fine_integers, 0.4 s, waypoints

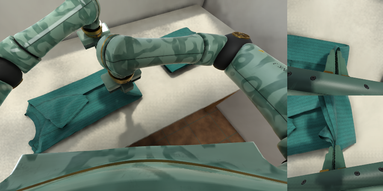R 384 64 935, 22 13 -97, 49 -87 0, 3. L 587 175 936, 23 13 -96, 48 -88 0, 3. Base. Camera 148 -3 1310, 46 -2 -89, -5 -100 0
38362,6380,93453,-29526,-7718,-3737,336,58720,17483,93559,-29554,-7620,-3977,334,0,0,0

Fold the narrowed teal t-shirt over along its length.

38354,6399,93454,-29537,-7723,-3741,57,58715,17512,93559,-29566,-7625,-3982,0,-4418,7937,12
